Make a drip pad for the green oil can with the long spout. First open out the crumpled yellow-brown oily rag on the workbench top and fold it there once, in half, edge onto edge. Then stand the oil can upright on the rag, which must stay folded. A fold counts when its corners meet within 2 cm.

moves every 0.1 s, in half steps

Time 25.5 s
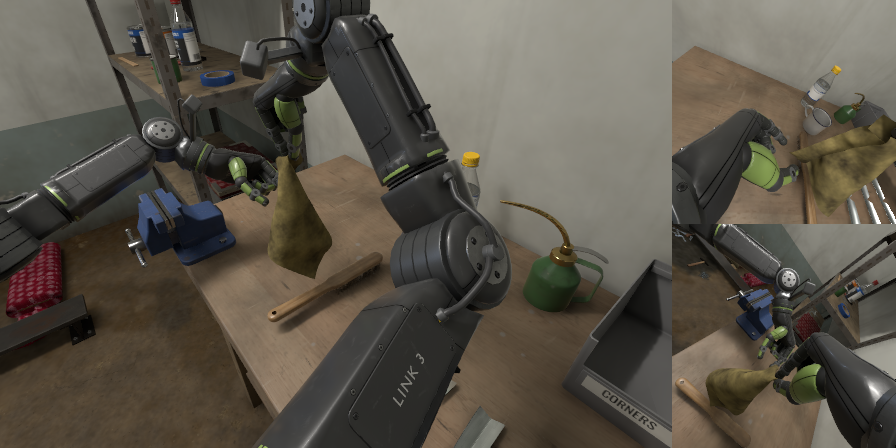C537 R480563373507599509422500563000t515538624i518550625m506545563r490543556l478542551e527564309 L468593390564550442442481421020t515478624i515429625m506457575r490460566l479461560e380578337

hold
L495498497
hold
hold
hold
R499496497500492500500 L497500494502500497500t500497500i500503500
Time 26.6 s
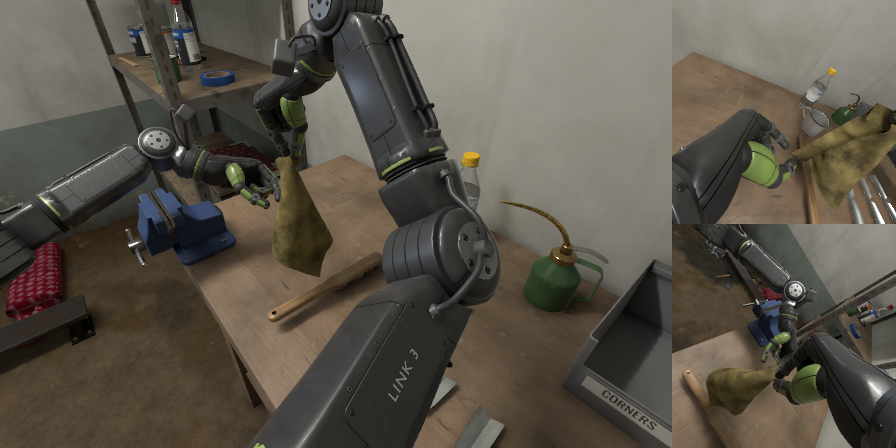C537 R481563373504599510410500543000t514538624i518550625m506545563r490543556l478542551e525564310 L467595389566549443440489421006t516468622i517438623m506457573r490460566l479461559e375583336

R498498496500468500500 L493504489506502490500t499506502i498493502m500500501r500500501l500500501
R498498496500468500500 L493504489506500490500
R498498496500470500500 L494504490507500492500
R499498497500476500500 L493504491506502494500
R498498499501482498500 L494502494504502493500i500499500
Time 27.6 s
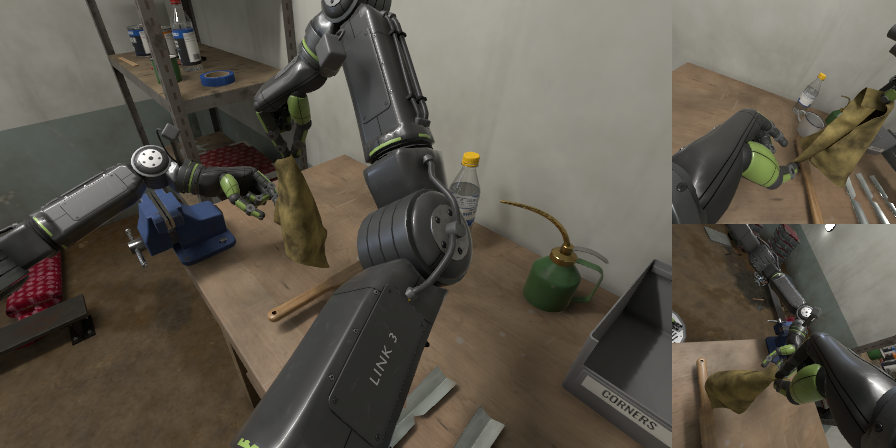C537 R481563373501599511400499510000t514538624i518550625m506545563r490543556l478542551e519561313 L466597386570547446439500421015t515474624i515432625m506457574r490460567l478461560e369590335

hold
hold
hold
hold
hold
R497500498
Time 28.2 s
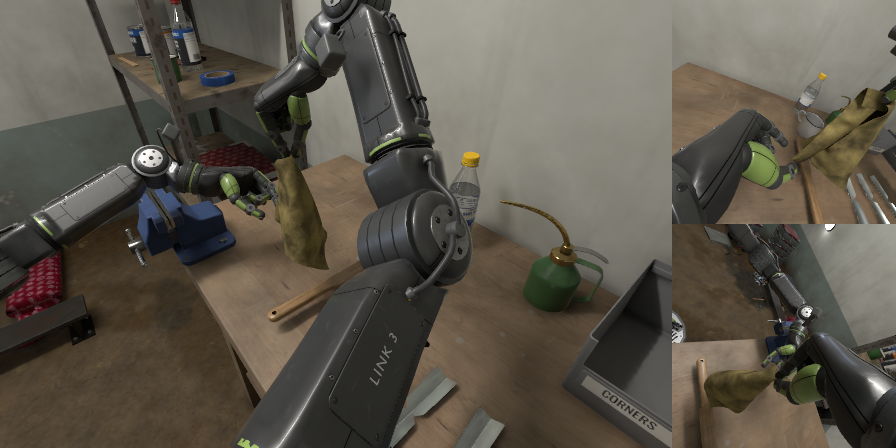C537 R481563373501599511401499510000t514538624i518550625m506545563r490543556l478542551e519561313 L466597386570547446439500421015t515474624i515432625m506457574r490460567l478461560e370590335

hold
R498498496
hold
hold
hold
hold
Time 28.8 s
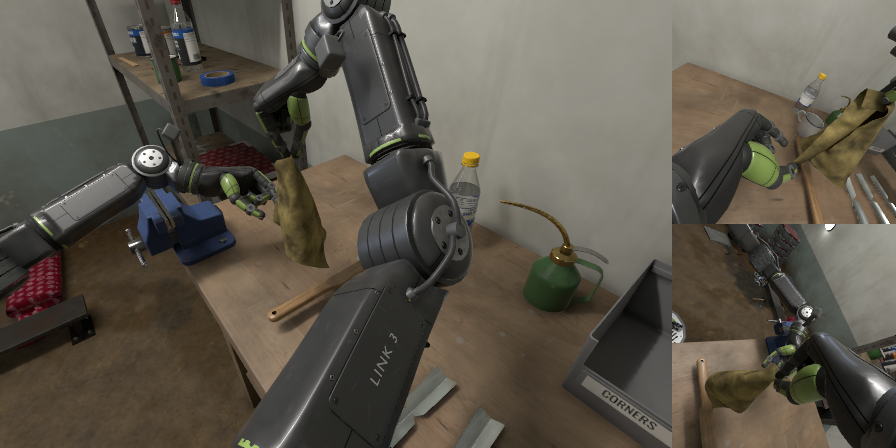C537 R481563373501599511401499510000t514538624i518550625m506545563r490543556l478542551e520561313 L466597386570547446439500421015t515474624i515432625m506457574r490460567l478461560e370590335

L510504483
L523512469e498508499
L529516466
L525514473
R497498498 L516510484
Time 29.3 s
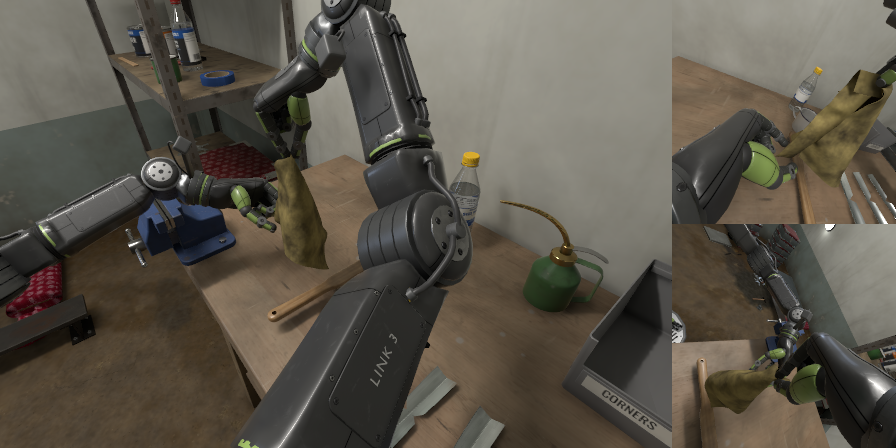C537 R481563373501599511401499510000t514538624i518550625m506545563r490543556l478542551e519561313 L472601380570547446439500421015t515474624i515432625m506457574r490460567l478461560e369592335

L504502493
hold
Lt500495500i500505500
hold
Li500505500
Lt500496500i500505500
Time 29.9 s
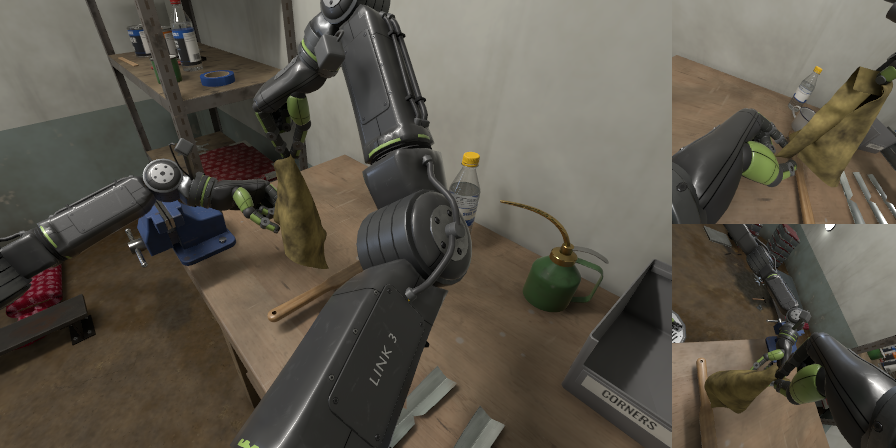C537 R480563373501599511401499510000t514538624i518550625m506545563r490543556l478542551e519561313 L472601380570547446439500421009t515470624i515436625m506457574r490460567l478461560e370592335

Lt500496500i500505500
Lt500496500i501505500
Lt500496500i501506500
Lt500496500i501505500
Lt500496500i500505500
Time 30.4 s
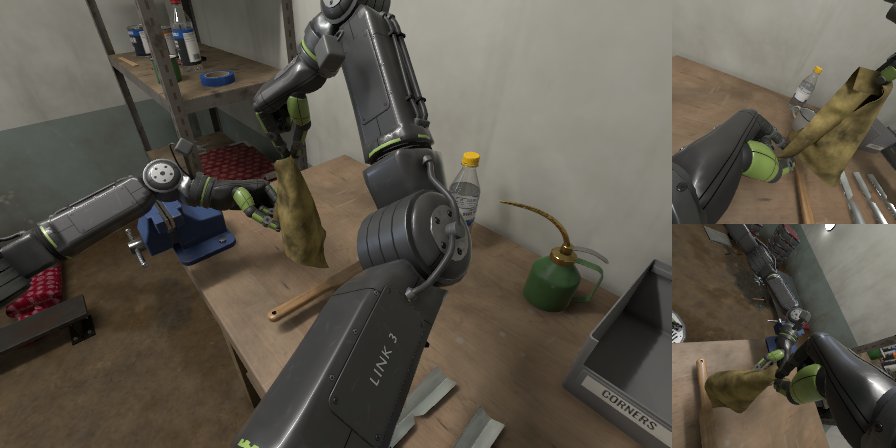C537 R480563373501599511401499510000t514538624i518550625m506545563r490543556l478542551e519561313 L472601380570547446439500421000t515465624i516444626m506457574r490460567l478461560e370592335

Lt500496500i500506500
Lt500496500
Lt500496500i501504499
Lt500495500i501505499
Lt500494500
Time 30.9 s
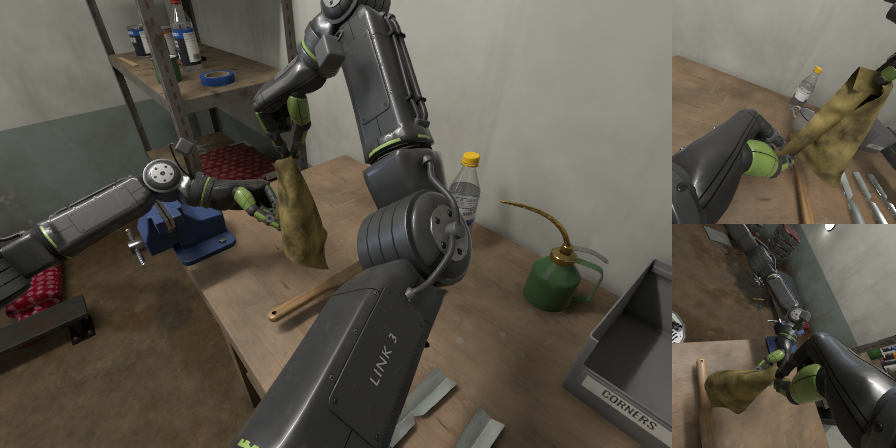C537 R480563373501599511401499510000t514538624i518550625m506545563r490543556l478542551e519561313 L472601380570547446439500421000t515461625i517447626m506457574r490460567l478461560e370592335

Lt500493499
Lt500493499i501506498
Lt500491497i501510497m500500499r500500499l500500499
Lt501483493i503518493m500500497r500500497l501500497
Lt502477490i504524490
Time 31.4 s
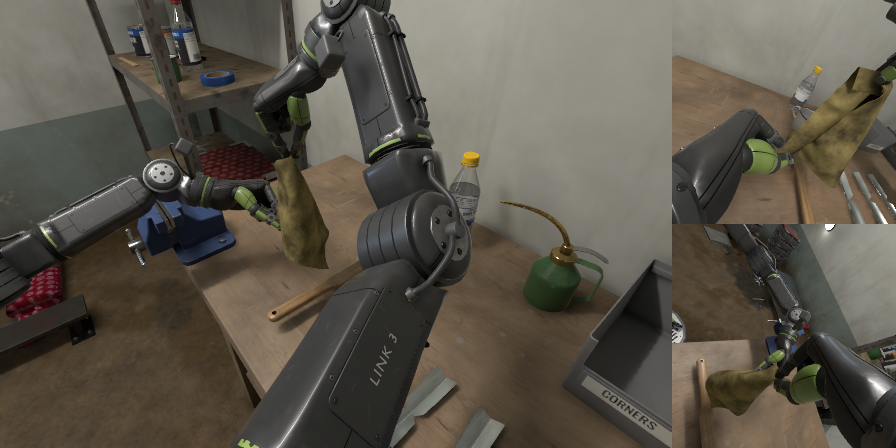C537 R480563373501599511401499510000t514538624i518550625m506545563r490543556l478542551e519561313 L472601380570547446439500421000t515460626i516447626m506457573r490460566l478461559e370592335

Lm500500497r500500497
Lm500500497r500500497l501500497
Lt505475490m500500497r500500497
Lt506476491i503521490m500500497r500500497
Lm500500497r500500497l500500498
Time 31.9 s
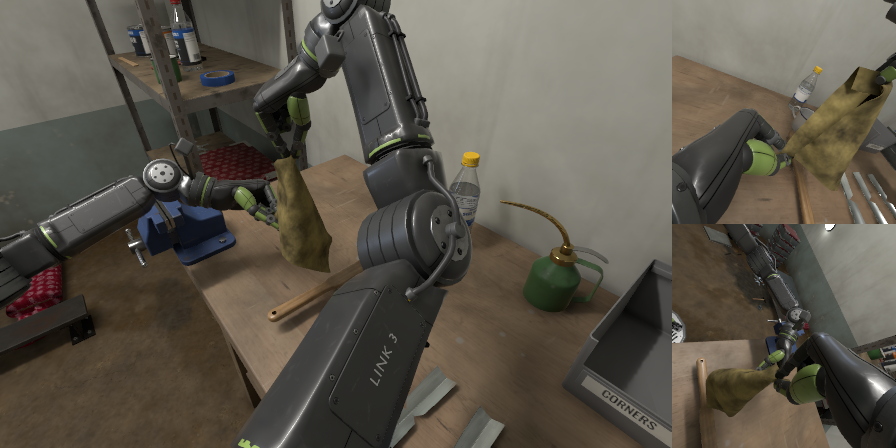C537 R480563373501599511401499510000t514538624i518550625m506545563r490543556l478542551e519561313 L472601380570547446439500421000t510459625i518451625m506457568r490460561l479461555e370592335

R499498497498504499500 L492490498502498504500m500500497l500500498
R499500497497508501500 L481480496503496511500m500500497r500499497l500500498
R499500497494514503500 L470468496505494519500m500500497l500499498
R499502497492518505500 L461460495506492525500m500499498
R501502498491522504500 L456454495508490530500m500499498r499499498
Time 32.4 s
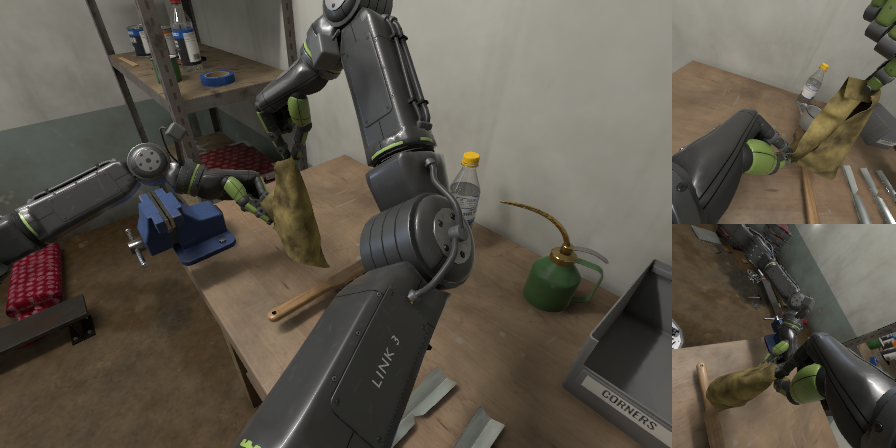C537 R481563373500600507402498519000t514538624i518550625m506545563r490543556l478542551e520562313 L467596380566557450443495418000t510458625i518450625m506456564r491459557l479460552e364585336

R501502498491522504500 L457452493508490530500l500499499
R501502498491522504500 L462450494508492530500m500499499r499499499
R503504499491522504500 L464450495508490530500r500498499l500499499
R503506499491522504500 L468448495508490530500e499428497
R501506498491522504500 L472446493508490530500e508422495
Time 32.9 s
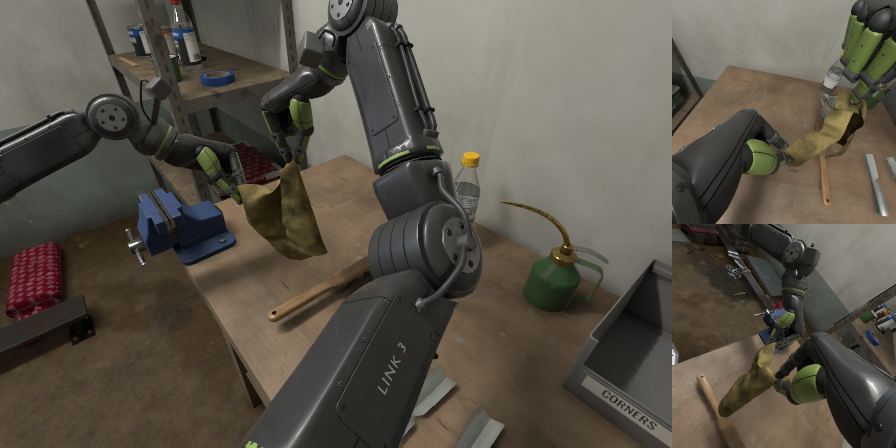C537 R482565373497600498408498540000t514538624i518550625m506545563r490543556l478542551e522564312 L456584380551576461453486413000t510458624i518450625m506455563r490457556l478459551e358566336

R501506498491522504500e510502494 L477444491506492529500
R504506498491522504500 L480440491506492529500
R504508498492522505500 L485438491508490530500
R501512498492522505500 L485438491508490530500
R501510498491520504500 L487444490507492527500
